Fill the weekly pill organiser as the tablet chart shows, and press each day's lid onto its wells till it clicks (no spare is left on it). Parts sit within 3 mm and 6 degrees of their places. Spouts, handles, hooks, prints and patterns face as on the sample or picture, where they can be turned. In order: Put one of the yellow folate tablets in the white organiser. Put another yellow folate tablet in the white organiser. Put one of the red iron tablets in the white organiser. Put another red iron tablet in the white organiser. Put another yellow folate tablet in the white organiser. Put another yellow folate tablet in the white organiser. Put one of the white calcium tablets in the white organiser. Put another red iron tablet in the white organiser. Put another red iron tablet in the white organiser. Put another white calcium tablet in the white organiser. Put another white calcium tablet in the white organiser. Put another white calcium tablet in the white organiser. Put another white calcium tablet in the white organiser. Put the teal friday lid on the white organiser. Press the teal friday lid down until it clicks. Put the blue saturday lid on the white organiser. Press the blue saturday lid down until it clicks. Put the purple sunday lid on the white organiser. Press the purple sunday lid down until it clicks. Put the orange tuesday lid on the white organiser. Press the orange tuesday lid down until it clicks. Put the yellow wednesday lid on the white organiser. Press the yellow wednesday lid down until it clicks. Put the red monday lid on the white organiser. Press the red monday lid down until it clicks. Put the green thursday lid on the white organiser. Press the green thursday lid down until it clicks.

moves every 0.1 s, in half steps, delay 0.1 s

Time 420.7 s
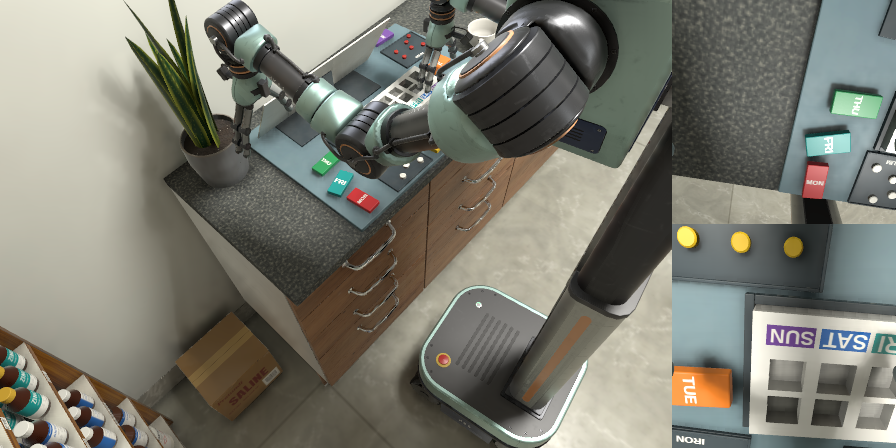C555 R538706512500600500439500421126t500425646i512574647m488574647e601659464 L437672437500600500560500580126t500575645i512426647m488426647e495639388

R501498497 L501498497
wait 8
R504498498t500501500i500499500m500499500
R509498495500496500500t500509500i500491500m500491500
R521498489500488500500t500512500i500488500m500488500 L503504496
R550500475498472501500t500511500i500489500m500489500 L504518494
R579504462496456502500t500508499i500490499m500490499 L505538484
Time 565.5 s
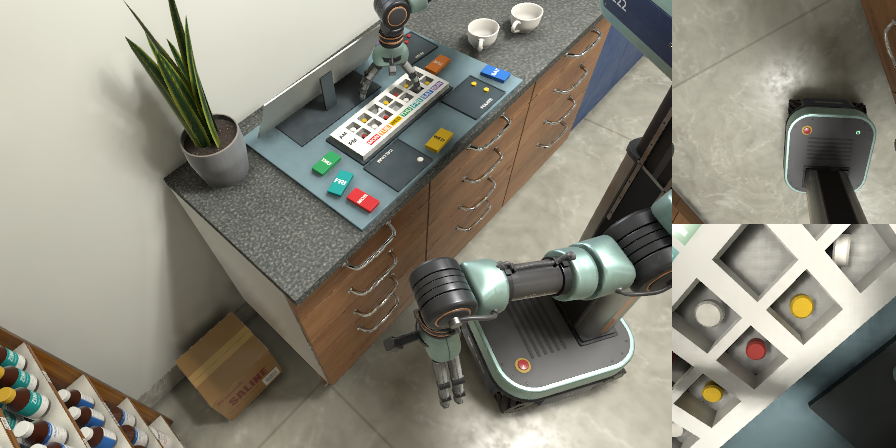C555 R505717509494600500400494495126t500424645i512574647m488574647e583634525 L514697319500600500475500597126t500575645i512426647m488426647e589655339

R498500496
R501494497
R503476496t500503501
R500454491499496503500
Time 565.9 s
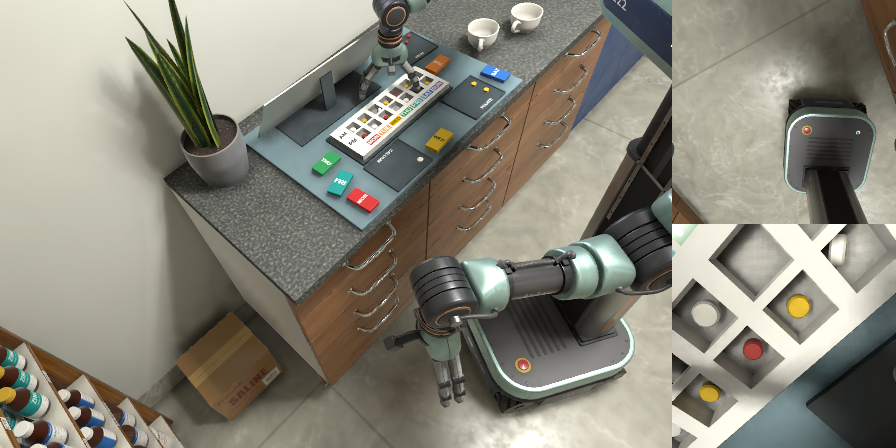C555 R505716509494600500400494495126t500424645i512574647m488574647e583635525 L514697319500600500475500597126t500575645i512426647m488426647e589655339

R494430474501482502500
R485416454503466501500t500499500
R476424431503452501500t500499500
R472442422503446501500
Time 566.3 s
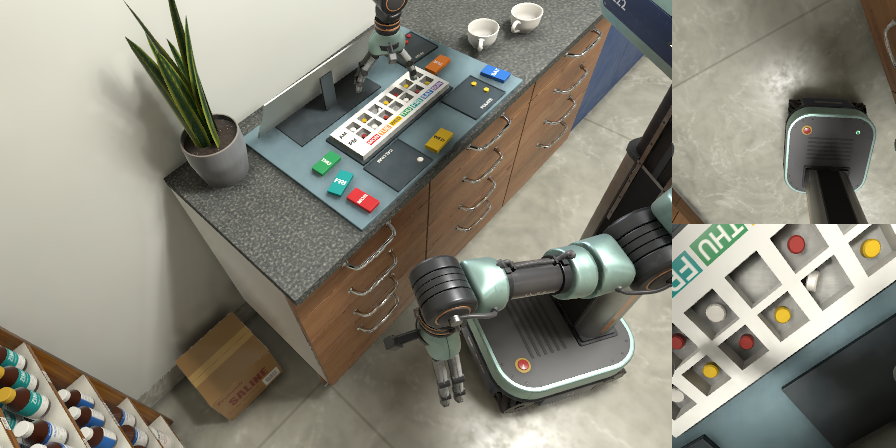C555 R502702503493600500403493479126t500425645i512574647m488574647e580628529 L514697320500600500475500597126t500575645i512426647m488426647e589655339

R478466435502456499500
R486484460502474499500
R495494482502488499500
hold
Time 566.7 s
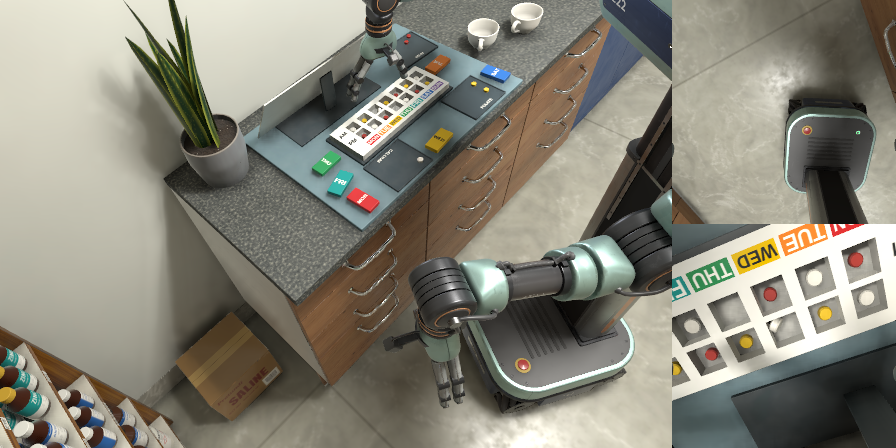C555 R498696491494600499412494454126t500425646i512574647m488574647e576637521 L513697319500600500475500597126t500575645i512426647m488426647e589655339

hold
hold
R513506503499496503500
R524514508497488504500
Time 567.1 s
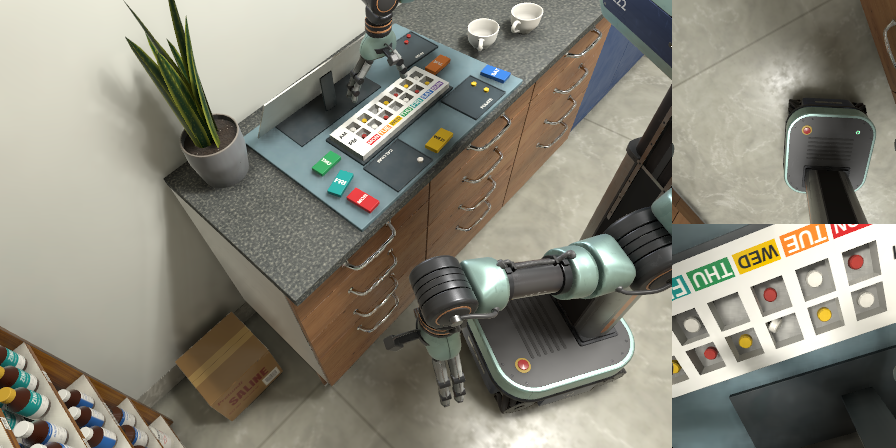C555 R498696491494600500412494453126t500425646i512574647m488574647e576638520 L514697320500600500475500597126t500575645i512426647m488426647e589655339

R546534519494476505500
R562556529489466505500
R559570528489470505500
R541570519494478505500
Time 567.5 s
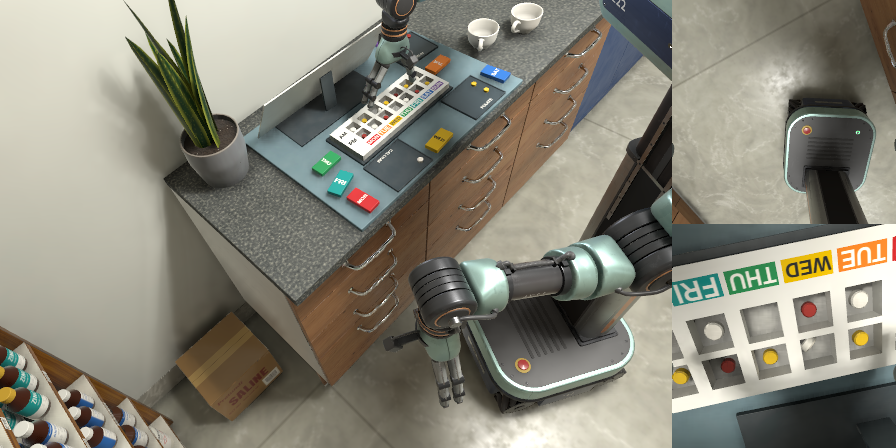C555 R508707496491599492424488437126t500425646i512574647m488574647e585628530 L514697319500600500475500597126t500575645i512426647m488426647e589655339

R522556509497488504500
R506534499
R498514496
R496504497
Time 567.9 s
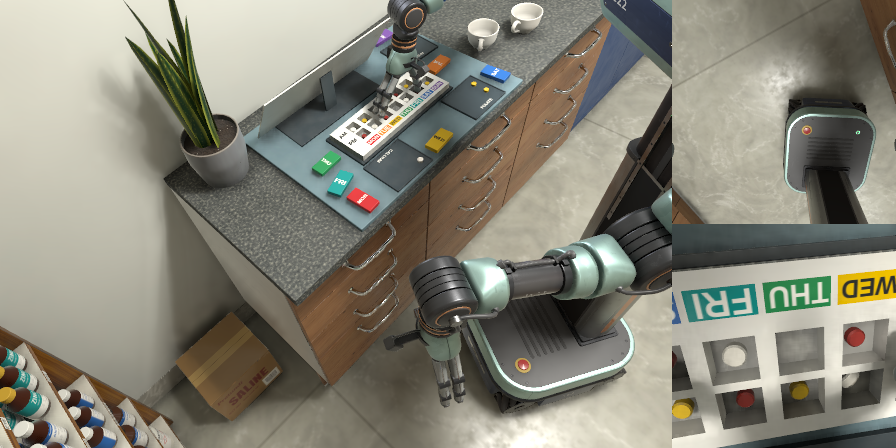C555 R511715497490599491428486432126t500423645i512574647m488574647e588632528 L514697319500600500475500597126t500575645i512426647m488426647e589655339

R497502499t500503501
R500496500
R500478500t500505502
R499456498496504502500
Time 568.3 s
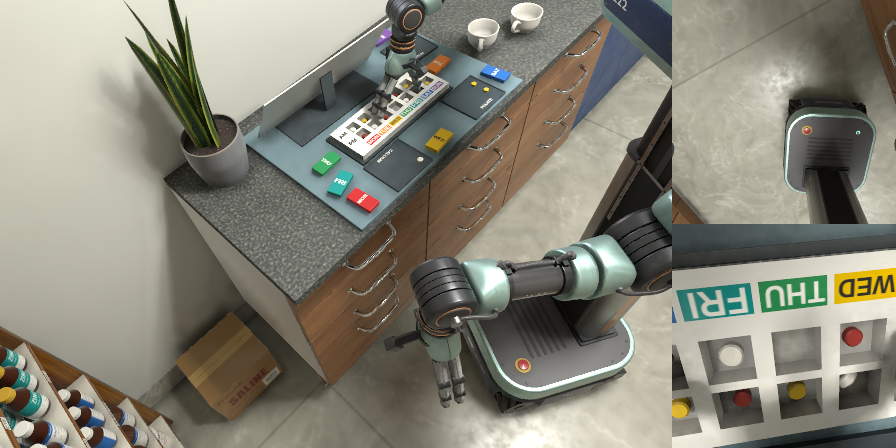C555 R510715497490599491427487433126t500423645i512574647m488574647e588633527 L514697319500600500475500597126t500575645i512426647m488426647e589655339

R497432495496518500500t500501501
R495418489496534497500t500499500
R489428483495548496500
R488450481495554494500
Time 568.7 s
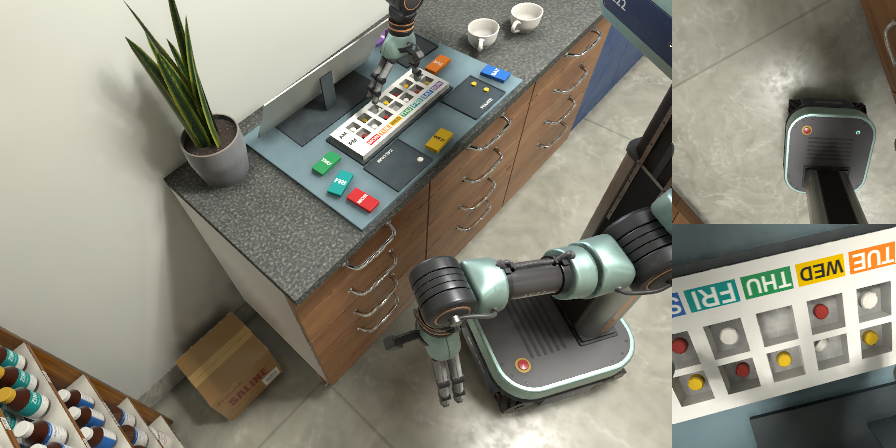C555 R509702496489599491417486446126t500425646i512574647m488574647e583619535 L514697319500600500475500597126t500575645i512426647m488426647e589655339

R491472487495544496500
R496488493496524497500
R501496497497510499500
hold
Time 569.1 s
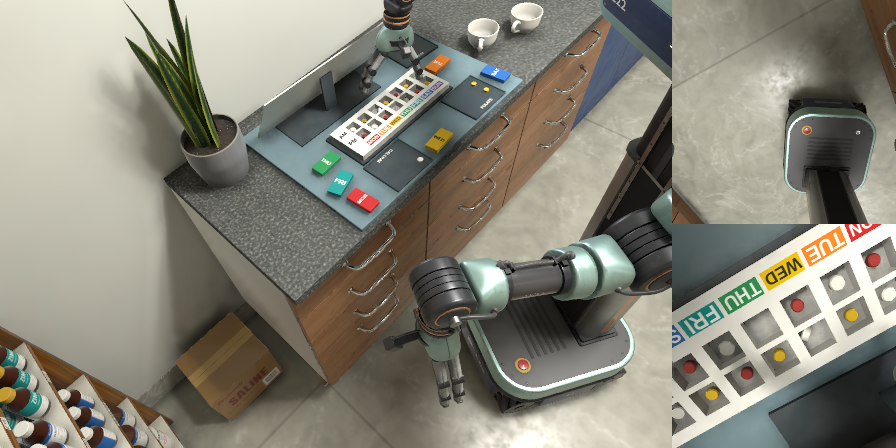C555 R507697494490599490406487469126t500425646i512574647m488574647e580616536 L514697319500600500475500597126t500575645i512426647m488426647e589655339

hold
hold
R495496494501496502500
R483498489503490501500
R460506478504478503500
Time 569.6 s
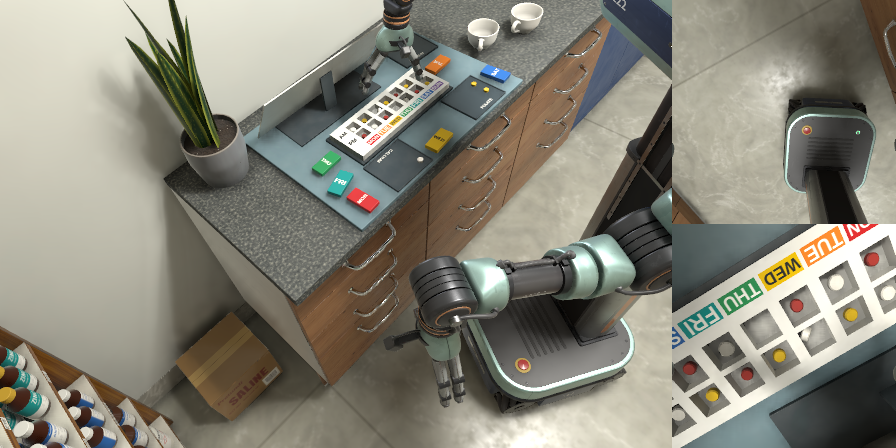C555 R506697493490599490406487469126t500425646i512574647m488574647e580617535 L514697319500600500475500597126t500575645i512426647m488426647e589655339

R442514469505468504500
R427530459505460504500
R418552454507454505500
R431562457506460504500
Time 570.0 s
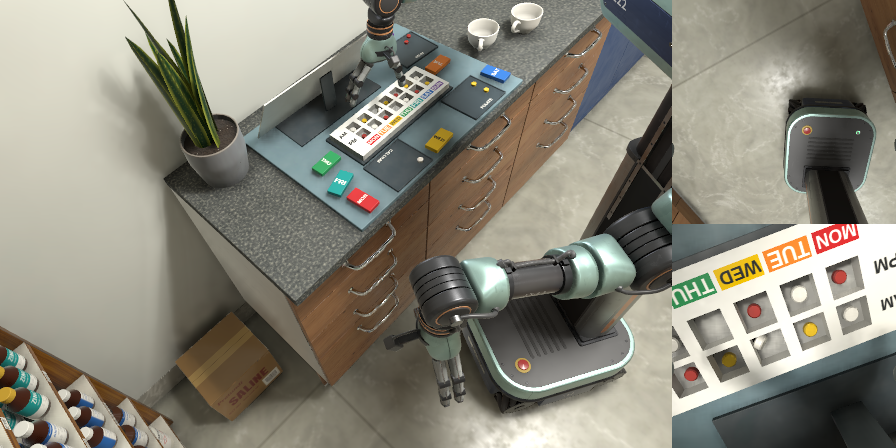C555 R495700488490599490414486450126t500425646i512574647m488574647e576639519 L514697320500600500475500597126t500575645i512426647m488426647e589655339

R455558469504472503500
R480542488502486504500
R497522499
R504506503
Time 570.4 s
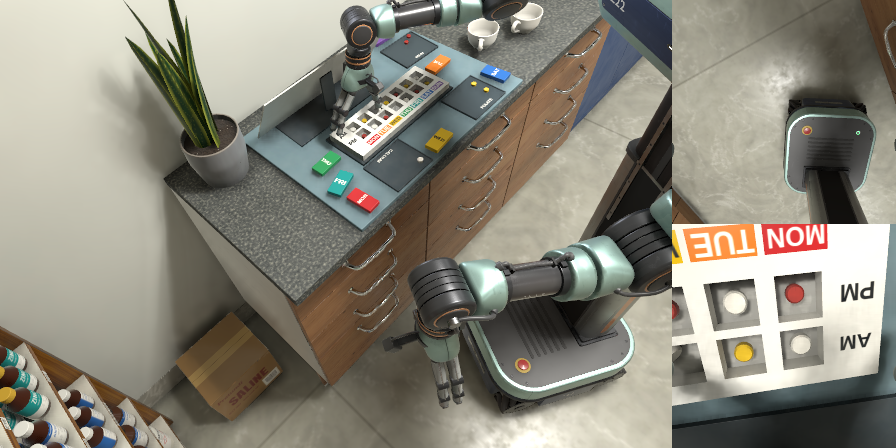C555 R484712481490599490427486433126t500425646i512574647m488574647e568650501 L513697319500600500475500597126t500575645i512426647m488426647e589655339

R501502502
R496502500
R488502499
R488502499
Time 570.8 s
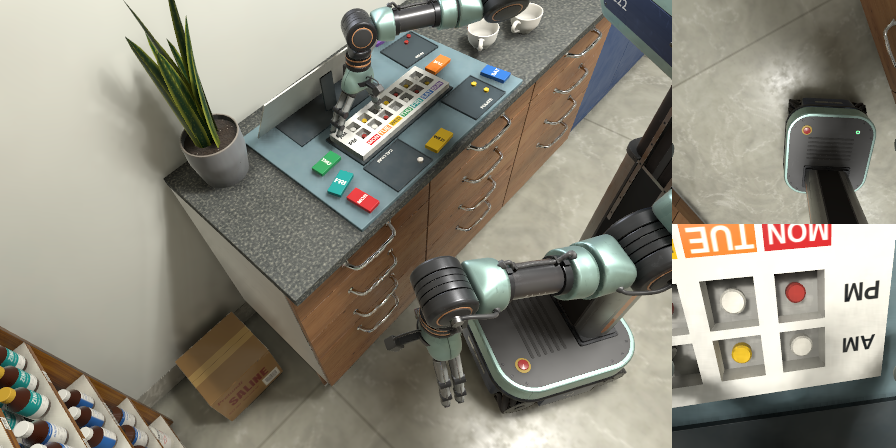C555 R483713481490599491428486432126t500425646i512574647m488574647e568651499 L514697319500600500475500597126t500575645i512426647m488426647e589655339

R494500501t500501500
R498498501
hold
R502486499
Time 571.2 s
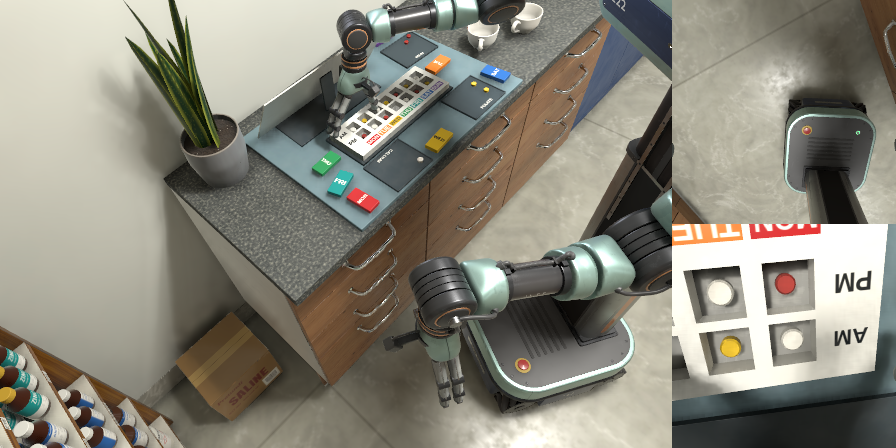C555 R481713481490599491428487432126t500424645i512574647m488574647e566650498 L514697319500600500475500597126t500575645i512426647m488426647e589655339

R504466500t500502500
R516442505t500501500
R537426515
R559430524t500499500
